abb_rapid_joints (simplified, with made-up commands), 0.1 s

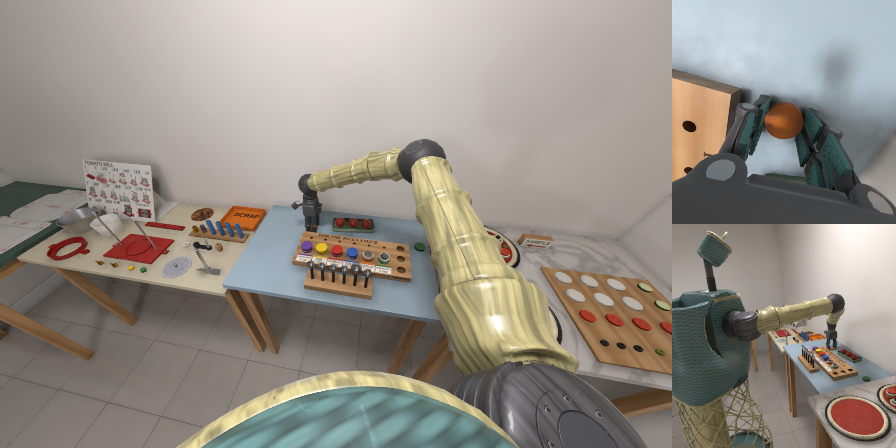R joints 98 30 51 70 -70 -60 -23, 911 -262 19, 1 0 -100, 82 -57 1, 45. Torso joints 704. Base. Head -24 41. Camera 127 -35 740, 69 -31 -66, -41 -91 0
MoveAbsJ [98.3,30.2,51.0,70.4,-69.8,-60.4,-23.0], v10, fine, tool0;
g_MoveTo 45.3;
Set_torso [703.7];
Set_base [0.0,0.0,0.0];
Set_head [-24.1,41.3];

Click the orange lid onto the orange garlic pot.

MoveAbsJ [100.0,31.3,51.4,72.5,-70.2,-61.5,-22.2], v100, fine, tool0;
g_MoveTo 33.7;
Set_torso [704.9];
Set_head [-24.0,41.2];
